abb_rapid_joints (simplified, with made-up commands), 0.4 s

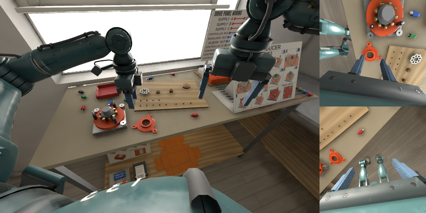R joints 115 30 -92 102 -66 96 -107, 408 -86 219, 0 0 -100, 0 -100 0, 110. L joints 92 52 -77 114 97 -102 -14, 410 208 140, 1 0 -100, 97 23 1, 46. Torso joints 393. Base. Camera 109 21 426, 71 19 -68, 26 -97 0
T_ROB_R: MoveAbsJ [115.3,29.6,-91.7,101.6,-66.1,96.1,-107.1], v10, fine, tool0;
T_ROB_R: g_MoveTo 110.0;
T_ROB_L: MoveAbsJ [92.0,51.7,-77.1,113.6,96.8,-102.3,-14.0], v10, fine, tool0;
T_ROB_L: g_MoveTo 45.5;
Set_torso [393.2];
Set_base [0.0,0.0,0.0];

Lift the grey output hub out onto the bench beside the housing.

T_ROB_L: MoveAbsJ [90.4,66.1,-75.2,114.8,96.2,-103.4,-17.5], v300, fine, tool0;
Set_base [0.0,-0.1,0.0];
